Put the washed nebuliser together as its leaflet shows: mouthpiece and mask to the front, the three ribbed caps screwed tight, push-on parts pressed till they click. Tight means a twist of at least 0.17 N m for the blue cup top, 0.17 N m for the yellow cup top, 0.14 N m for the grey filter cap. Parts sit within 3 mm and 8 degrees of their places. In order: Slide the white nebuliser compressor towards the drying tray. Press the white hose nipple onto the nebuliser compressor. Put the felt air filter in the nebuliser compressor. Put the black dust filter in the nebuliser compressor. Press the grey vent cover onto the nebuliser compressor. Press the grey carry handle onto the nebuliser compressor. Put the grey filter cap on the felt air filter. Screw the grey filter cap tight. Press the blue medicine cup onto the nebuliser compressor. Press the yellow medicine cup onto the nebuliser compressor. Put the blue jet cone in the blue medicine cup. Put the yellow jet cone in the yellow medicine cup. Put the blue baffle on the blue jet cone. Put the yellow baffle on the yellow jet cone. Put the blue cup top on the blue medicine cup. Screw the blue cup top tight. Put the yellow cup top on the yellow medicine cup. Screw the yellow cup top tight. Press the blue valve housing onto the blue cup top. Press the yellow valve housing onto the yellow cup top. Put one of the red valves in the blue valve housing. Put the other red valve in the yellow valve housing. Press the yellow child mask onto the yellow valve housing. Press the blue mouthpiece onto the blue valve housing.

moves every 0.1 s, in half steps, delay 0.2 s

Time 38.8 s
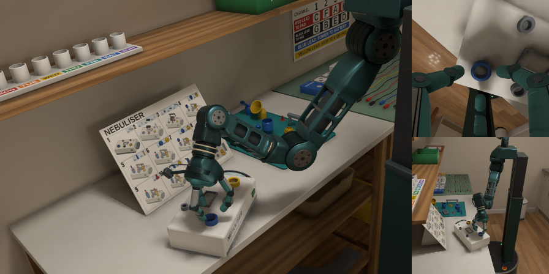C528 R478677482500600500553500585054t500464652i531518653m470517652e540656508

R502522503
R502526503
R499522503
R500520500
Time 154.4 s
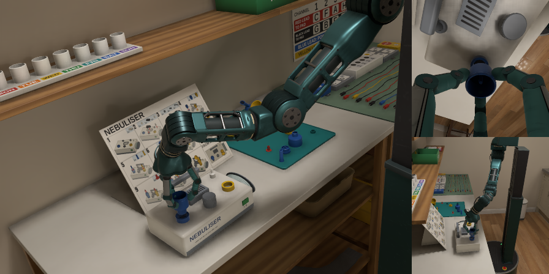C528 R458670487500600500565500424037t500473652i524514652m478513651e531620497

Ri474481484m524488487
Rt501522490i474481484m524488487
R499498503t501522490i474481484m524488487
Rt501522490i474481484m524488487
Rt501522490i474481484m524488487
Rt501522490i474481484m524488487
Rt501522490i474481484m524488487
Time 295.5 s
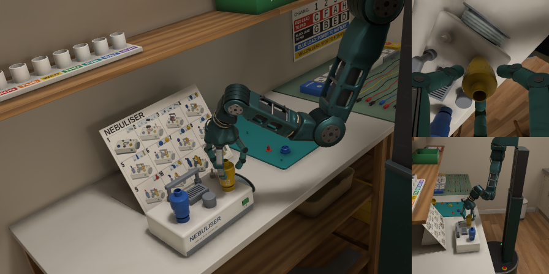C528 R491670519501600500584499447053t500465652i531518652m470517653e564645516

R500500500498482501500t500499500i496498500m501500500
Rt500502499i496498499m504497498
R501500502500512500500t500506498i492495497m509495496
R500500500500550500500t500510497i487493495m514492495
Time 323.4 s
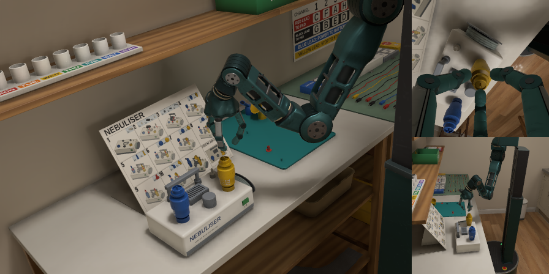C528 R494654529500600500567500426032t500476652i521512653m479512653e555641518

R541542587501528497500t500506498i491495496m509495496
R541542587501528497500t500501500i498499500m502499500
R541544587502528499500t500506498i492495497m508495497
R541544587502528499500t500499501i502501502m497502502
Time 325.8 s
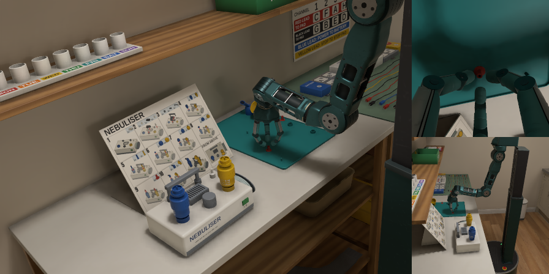C528 R530698599500600500493500400021t500481652i516509652m483510652e576647535

R500516500t500504500i496498500m504498500
R500510500t500504500m504498500
R500506500t500504500i496498500m504497500
Rt500504500i496498500m504497500
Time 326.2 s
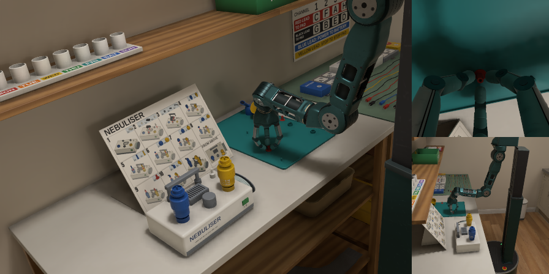C528 R530701599500600500493500400018t500483652i515509652m485509653e576647535

R500500500t500504500i496498500m505497500
R500500500t500504500i496498500m505497500
Rt500499500i500500499m505497500
Rt500503498i496498497m504498497
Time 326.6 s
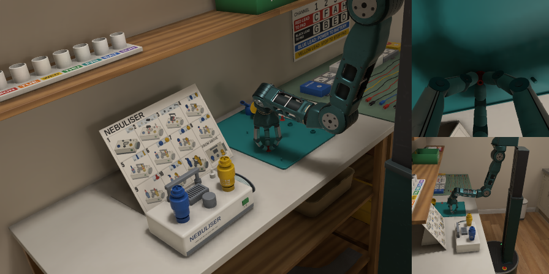C528 R530702599500600500493500400007t500488653i511506653m490506653e576647535

R500498500t500506496i492495495m508496494
R500486500t500506497i494496497m504497496
R498468497t500505498
R490452487500494500500
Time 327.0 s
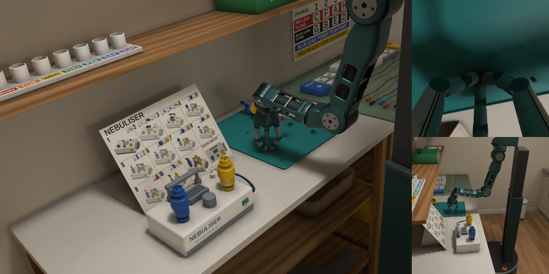C528 R530702599500600500493500400006t500488652i510506652m492505652e576647535

R480442475500488500500
R465440454502480499500i494496497m505497497
R452444436502472499500i494496497
R444452424502468499500t500506497i493495496m506496496
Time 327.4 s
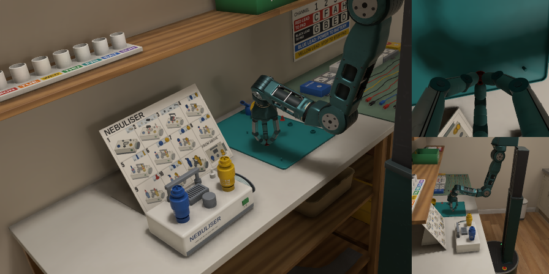C528 R527691595500600500499500400006t500488652i510506652m491505652e575647534

R442456420500466500500i493495496m507496496
R443460418497466499500i493495496
R441460419497466499500i493495496
R440462417497468499500
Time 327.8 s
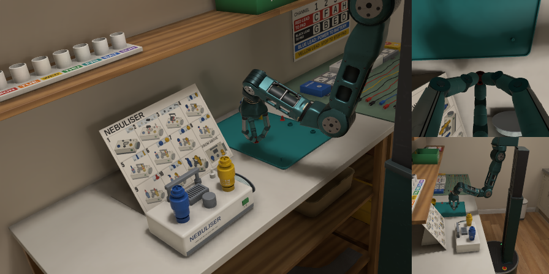C528 R517682581500600502519502402005t500488652i510506652m492505652e573647531

R441462414497468499500
R443464413497468499500i493494496
R444464415497468499500i493494496m506496497
R444464415497468499500i493494496
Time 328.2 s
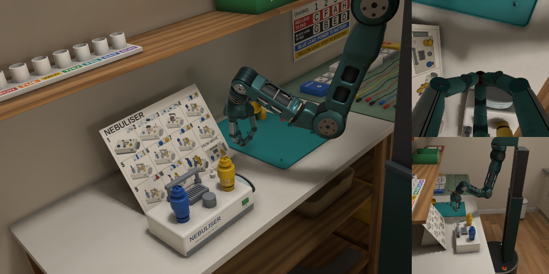C528 R504674563501600501542501409005t500488652i510506652m492505652e567646528

R445466414497468499500t500507497i493494496
R444468412497468499500i493494496
R443468410497468499500i493494496
R444468412497468499500i493494496m507496496
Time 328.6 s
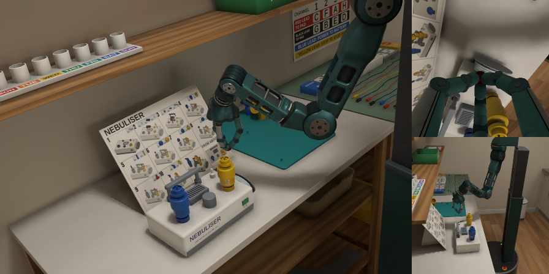C528 R491665543501600500565499424005t500488652i510506652m492505652e556642522

R446468411500468500500i493494496
R446470411500468500500i493494496
R446470411498468501500i493494496
R447468408498468501500i493494496
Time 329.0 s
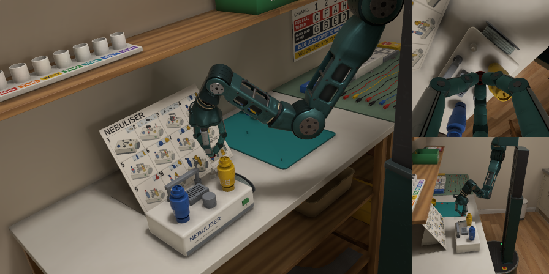C528 R479658524502600500581498441005t500488652i510506652m492505652e546636515

R449470409499468503500i493494496m506496496
R450470411499468503500i493494496m506496496
R452474414499468503500i493494496m506496497
R458482423499472503500i493494496m506496497
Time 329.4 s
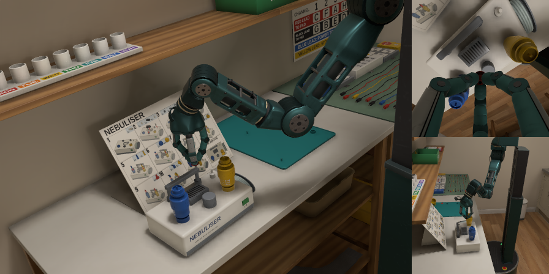C528 R469653507502600501591499459005t500488652i510506652m492505652e539630509

R465496435498476504500i493494496m506496497
R478512460497484502500i493494496
R489522478498492501500i493493496
R496518493i493493496
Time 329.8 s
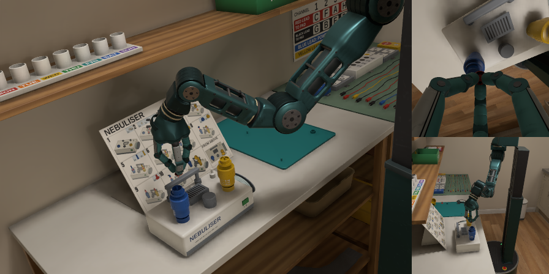C528 R460649490501600501598500479005t500488652i510506652m491505652e533623502

Ri493493496
Ri493493496
Ri493493496
Ri493493496
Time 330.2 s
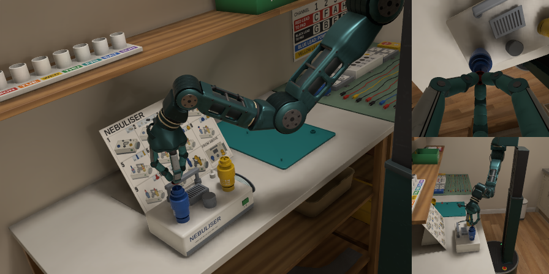C528 R458653487500600500598500483005t500488652i509505652m491505652e533623501

R503504501503500501500i493493495
R503510501505500501500i493493495m506496497
R502514499505500501500i493493495m506496497
R500516500i494493496m506496497
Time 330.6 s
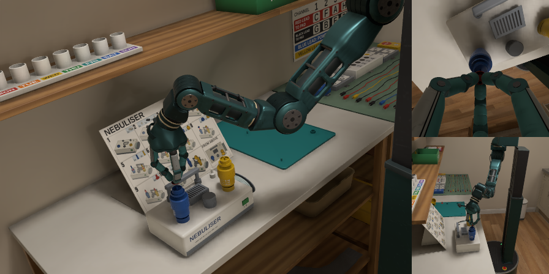C528 R459653488500600501598500482005t500488652i509505652m491505652e534624501

R500516500i494493496m506496497
R500514500i494493496m506496497
R500512500i494493495m506495496
R501512502i494493495m506495496
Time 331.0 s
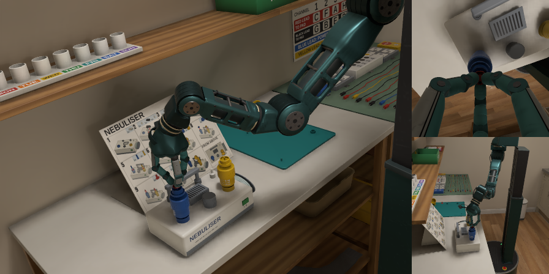C528 R459656487499600503598501483005t500488652i509505652m491505652e534624501

Ri494493495m506495496
Ri494493496m505496497
Ri494493496m505496497
R500500500i494493496m505496497
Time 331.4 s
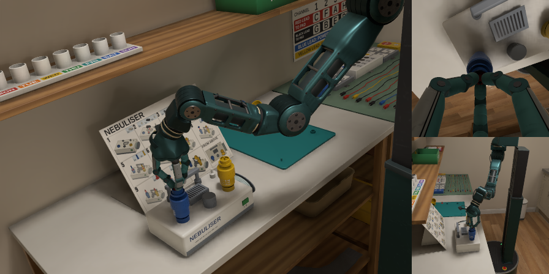C528 R459658488500600503598501482005t500488652i509505652m492505652e535625501

Rt500505498i495495497m504497498
Rt500502499i498498499m501499499
R500502500t500499500i501500500m499500500
Rt500499500i501501500m499501500
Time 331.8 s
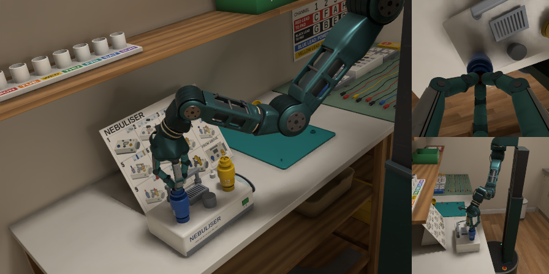C528 R459658488499600503598501482005t500488652i510506652m491505652e535625501

Rt500498500i502501500m498501500
Rt500498500i502501500m498501500
Rt500495500i504502500m494503500
Rt500497500m493504500
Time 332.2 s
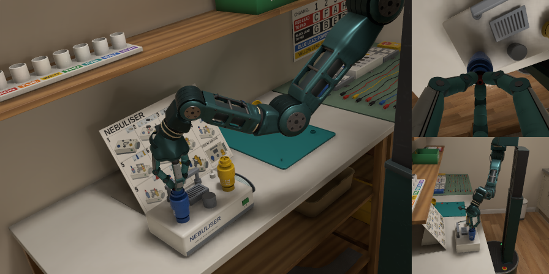C528 R459659488499600503598501482009t500486653i511507652m490506652e535625501

Rt500498500i503502500m493504501
R500494500m495503501
R500478500m499500500
R502464508
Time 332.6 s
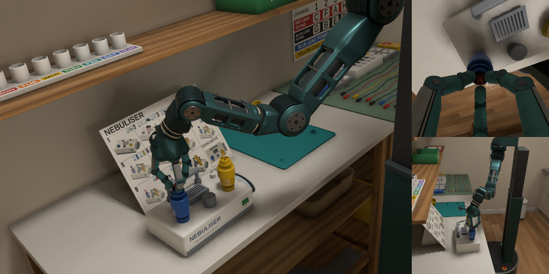C528 R459659488500600503598501482019t500483652i515509652m484509652e535625501

R510456524497504499500m502499500
R520462549496510498500
R533480578496518498500
R542500601496522498500t500498500i501501500m499500500
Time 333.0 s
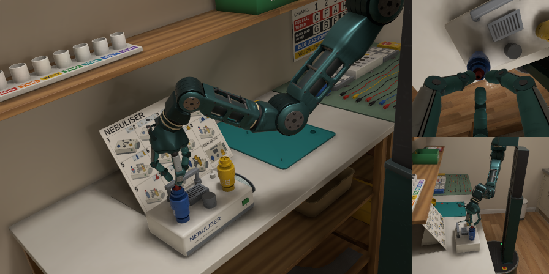C528 R459652490499600503598501481019t500483652i515509652m484509652e534624502

R545514613496524498500
R547520616496524498500
R547524616499524498500
R547524616499524498500
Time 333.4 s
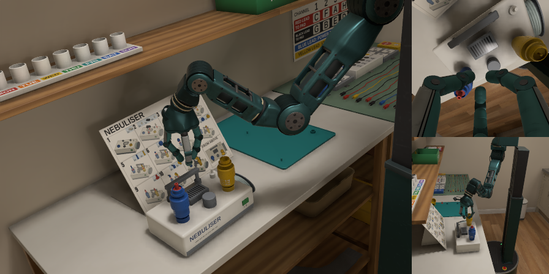C528 R467651509501600499594499467020t500481653i516509652m484509652e538630511

R549524615501526497500
R549524615502526499500
R550526613502524499500
R550526613502524499500
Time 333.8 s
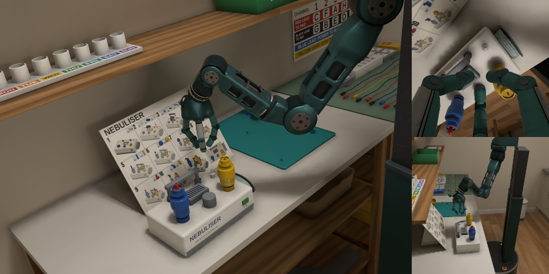C528 R479657536501600498586498448021t500481653i516509652m484509652e548637525

R551526612503524498500
R553526610503526498500
R556528611502526496500
R556528611502524496500
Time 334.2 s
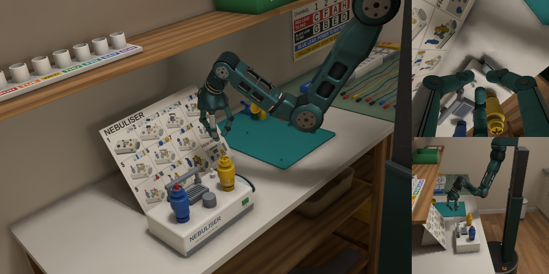C528 R488661557502600498577498436021t500481653i516509652m484509652e554640531

R558528610502524496500
R557528608502524496500
R557528608500524496500
R559528609500524496500
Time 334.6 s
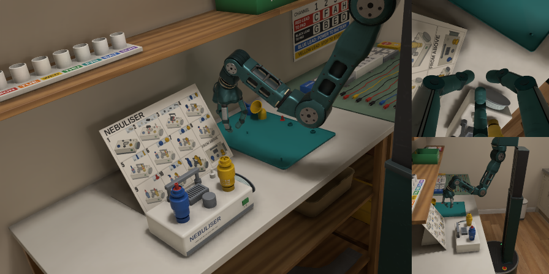C528 R501667581504600498563496423021t500481653i516509652m484509652e560641539

R560530606500524496500
R563530607500522496500
R564530606501522497500
R567530602501522497500
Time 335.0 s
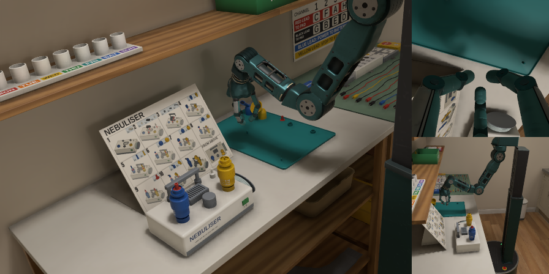C528 R513674604506600496549494413021t500481653i516509652m484509652e563639548

R569530601502520499500
R569530601503518501500
R570530600504518502500
R571530597505518504500
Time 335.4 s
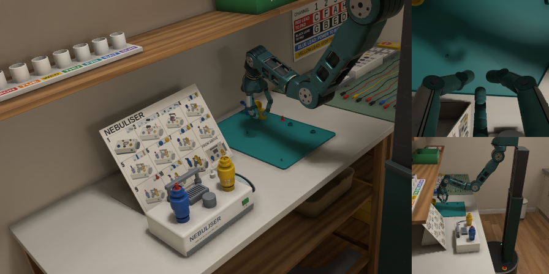C528 R529681628507600494533492406021t500481653i516509652m484509652e566634562

R569532591506518506500
R562534579509516506500
R551534565509512506500
R538532547508508505500
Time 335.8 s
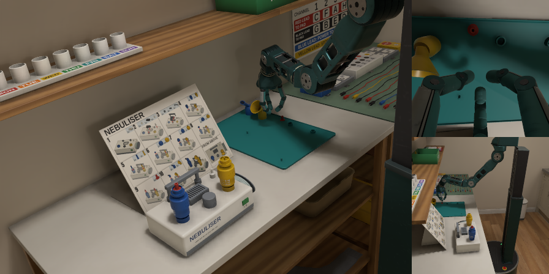C528 R542687646504600495522494403022t500481653i516509652m484509652e570629571

R522532529505506504500
R510528513
hold
R500504500
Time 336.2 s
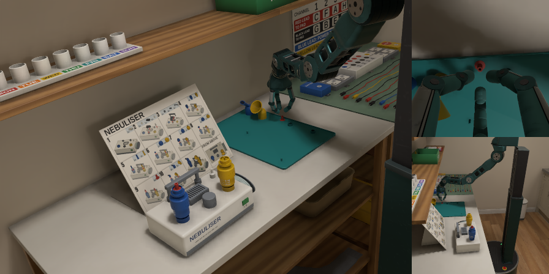C528 R551694657500600499515499401022t500481653i516509652m484509652e573623578

hold
hold
R502508499
R502518499
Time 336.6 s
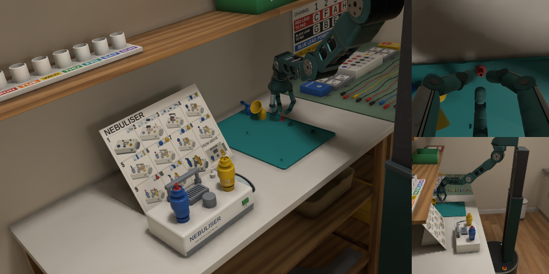C528 R552696658500600500514500401022t500481653i516509652m484509652e574623579

R502522499502502499500
R500520500t500503500i498499500m502499500
R500516500500500500500t500505500i496498500m504498500
R498510501t500505500
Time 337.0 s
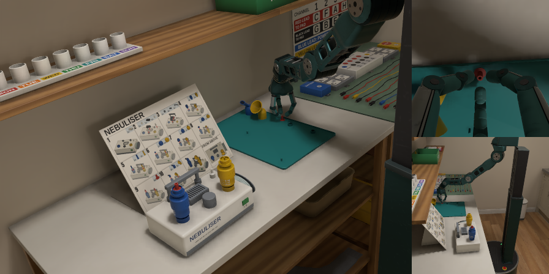C528 R552700657500600500514500401021t500481653i516509652m484509652e573622580

R500506500t500505500i496498500m504497500
Rt500505500i496498500m504497500
Rt500505500i496498500m504497500
R500500500t500505500i496498500m505497500
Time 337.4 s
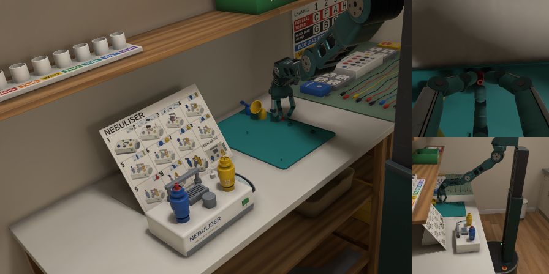C528 R552702657500600500514500401011t500487653i512507652m488507653e573620581

Rt500501499i498499499m502499499
Rt500504497i494497496m506497496
R500498500t500507496i491495494m509495494
R498484501
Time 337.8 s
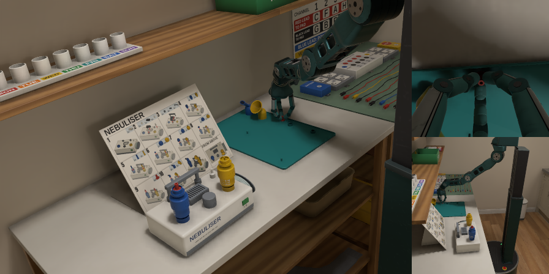C528 R552702657500600500514500401007t500489653i511506653m490506653e573620581

R497466499m507496496
R487450487499498498500t500506497
R477440470497494495500i492495496
R461442447494490494500
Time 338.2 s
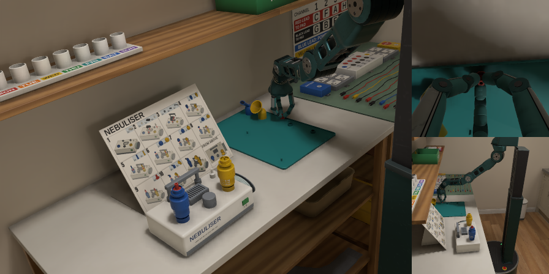C528 R551697657500600500514500401005t500490652i510506652m491505652e573624578

R447448429494488494500
R442456416494488494500
R443460410494486494500
R444464408496484498500
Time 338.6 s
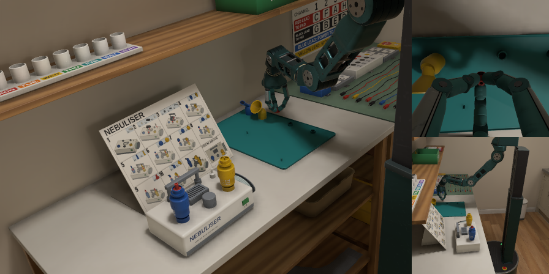C528 R542685645504600497521497402005t500490652i511506652m491505652e570631567

R446464407496484500500
R449466405497482502500
R451466404499480503500
R453468400499480503500
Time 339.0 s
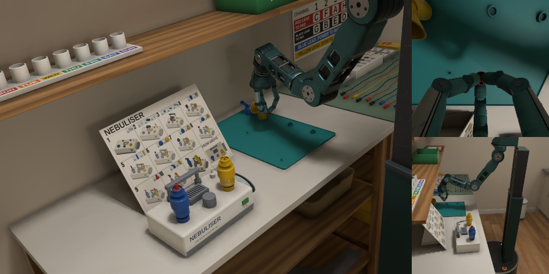C528 R531677625506600496531494405005t500490652i511506652m491505652e568637556

R454466401498480504500
R456466400498480504500
R458468399499478503500
R459468398500478504500
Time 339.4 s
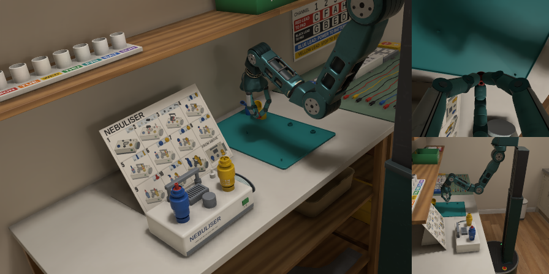C528 R521670604504600497545495411005t500490652i511506652m491505652e567642546

R459468398500478504500
R459470398499478503500
R460470400499476503500
R462470399499478503500
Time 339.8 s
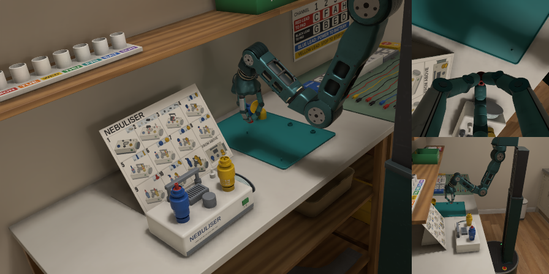C528 R513664583502600499559498419005t500490652i511506652m491505652e566644537

R463470396499478503500
R463472396501478502500
R465472397501478502500
R467474396499478503500
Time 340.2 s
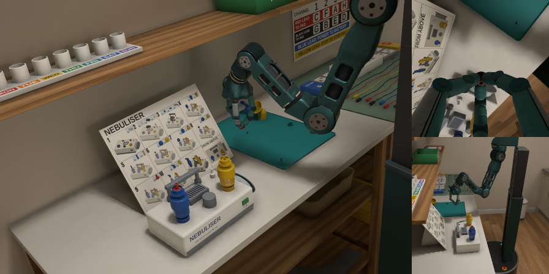C528 R505657561500600500572499430005t500490652i511506652m491505652e562644530

R466474394498478501500
R465474397498478501500
R467478400498478501500
R472486412500480500500
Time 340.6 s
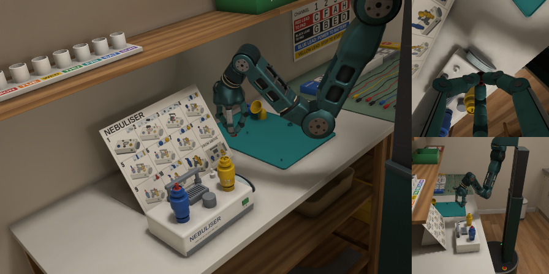C528 R497652539500600500582501443005t500490652i511506652m491505652e556642522

R478498425499484498500i491494495m508497496
R483512449499488498500i491494495m508497496
R491522473i491494495m508497496
R498516489i492494495m508497496
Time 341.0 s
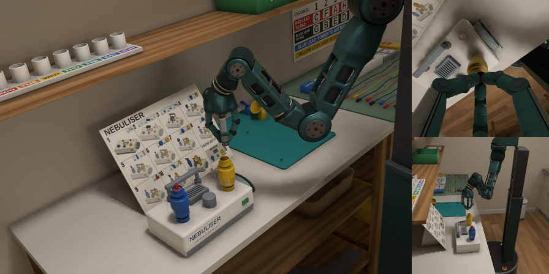C528 R492649522500600500589500454005t500490652i510506652m491505652e553640517

R502506499m508497496
Rm508497496
Rm508497496
R498500501m508497496
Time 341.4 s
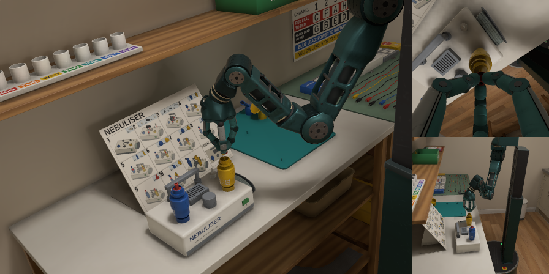C528 R491652519500600500590500456005t500490652i510506652m491505652e554641515

R497506499502498499500m508497496
R497512499504498500500m508497496
R500516500m508497496
R500516500502500499500m508497496
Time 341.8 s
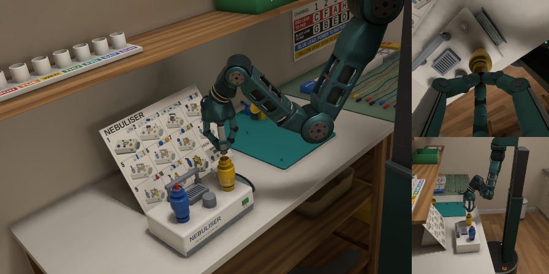C528 R491653519501600501590500457005t500490652i510506652m491505652e555641515

R500516500m508497496
R500514500m508498496
R500512500m508498496
R500512500i492494495m508498496
